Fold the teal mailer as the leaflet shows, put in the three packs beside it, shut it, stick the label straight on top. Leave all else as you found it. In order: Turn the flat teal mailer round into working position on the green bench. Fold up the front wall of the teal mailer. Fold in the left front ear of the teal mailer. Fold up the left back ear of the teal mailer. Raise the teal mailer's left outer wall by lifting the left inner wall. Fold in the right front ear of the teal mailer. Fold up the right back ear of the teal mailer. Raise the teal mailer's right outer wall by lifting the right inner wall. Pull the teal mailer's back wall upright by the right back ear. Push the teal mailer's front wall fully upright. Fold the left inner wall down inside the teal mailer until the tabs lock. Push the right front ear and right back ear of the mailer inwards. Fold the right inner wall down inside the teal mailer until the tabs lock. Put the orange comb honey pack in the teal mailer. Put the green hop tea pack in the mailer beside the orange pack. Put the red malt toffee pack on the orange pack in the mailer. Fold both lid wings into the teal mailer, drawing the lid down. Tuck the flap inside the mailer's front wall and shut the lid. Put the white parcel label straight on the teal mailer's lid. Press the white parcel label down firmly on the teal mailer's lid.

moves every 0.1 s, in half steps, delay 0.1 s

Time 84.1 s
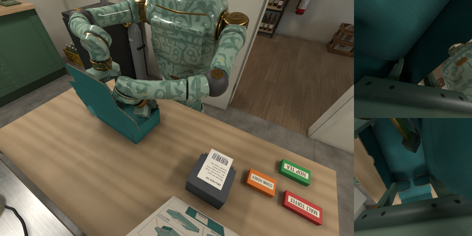C548 R434613380494600493442491419084e398564445 L480634378533587537510457590048e532582364

hold
hold
R468492524495500493460
R435484550492498488460
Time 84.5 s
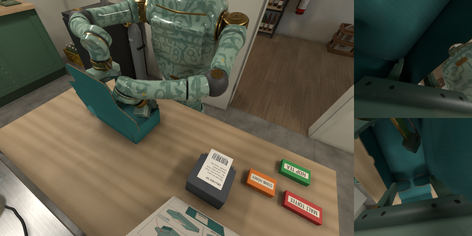C548 R434612381495600492442491419082e398564445 L480634378533587537510457590048e532582364

R420482562489498487460
R424484560488498485460
R423488558490498484474
R423492558490496484500
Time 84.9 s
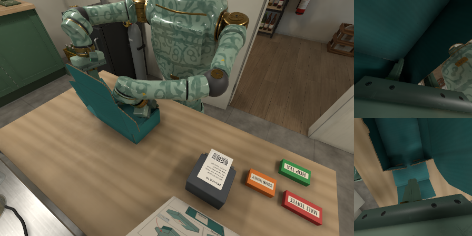C548 R417608394506598483442489419000e385566466 L480634378533587537510457590048e532582364

R422496557487496481500
R423504554486498479500
R433516546489498481500
R452528532489498481500
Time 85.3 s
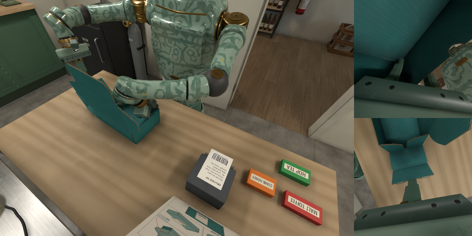C548 R399608407520594473443489419000e379570489 L480634378533587537510457590047e533582364

R486554509490498482500
R517580488488498485500
R532586476489498487500
R537578472492498488500
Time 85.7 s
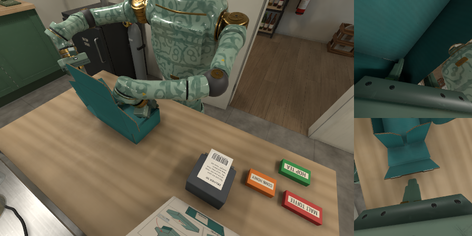C548 R398621408532588466443489419000e380577499 L480634378533587537510457590047e532582364

R542550469
R546520467
R544494468505502507500
R536476470509502514500
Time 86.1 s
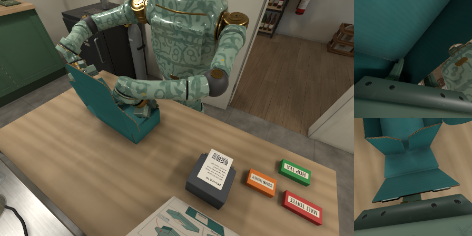C548 R407630401535586464443489419000e381584494 L480634378533587537510457590047e532582364

R533464474513502519500
R533460474514504523500
R533458474517504524500
R533460474517502524500
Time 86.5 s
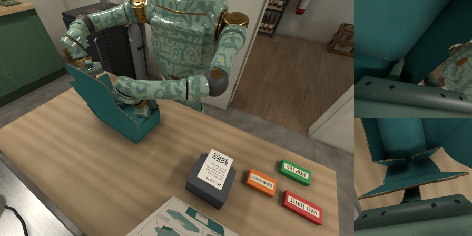C548 R415622396521594472443489419000e382580482 L480634378534587537510457590047e532582364

R531460474516502522500
R526464476514504521500
R516478484508502512500
R506494494503500503500
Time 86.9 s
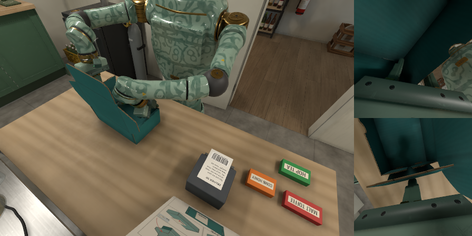C548 R421614391505598483443489419000e385570466 L480634378534587537510457590047e532582364

hold
hold
R514492480499500509500
R527486463498502520500
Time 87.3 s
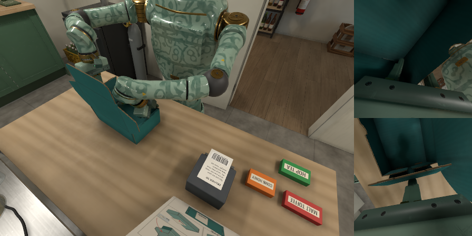C548 R421614391505599483443489419000e386569464 L480634378534587537510457590047e532582364

R533486455500504523500
R531494455498504520500
R527506457494500515500
R525518455491500511500
